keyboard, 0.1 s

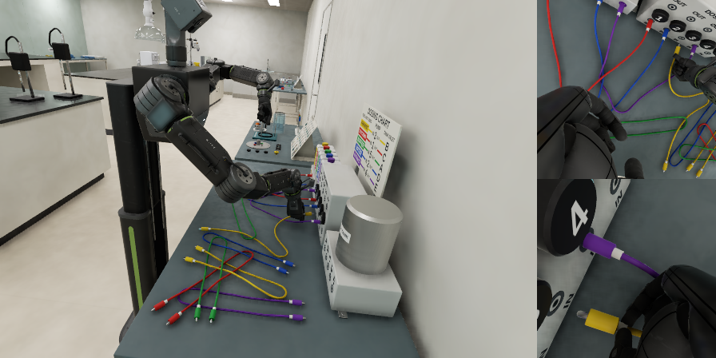R 197 595 991, 44 64 63, -5 71 -70, 0, tips 14 32 90, 16 46 92, 5 38 52, -9 36 47, -18 35 43. L -6 263 1222, -32 32 -89, -44 -88 -16, 11, tips 15 -23 90, 14 -56 92, 5 -36 62, -8 -34 56, -18 -32 50. Base. Camera 628, 4 41 91, 100 -9 0

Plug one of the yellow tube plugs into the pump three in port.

R> d4
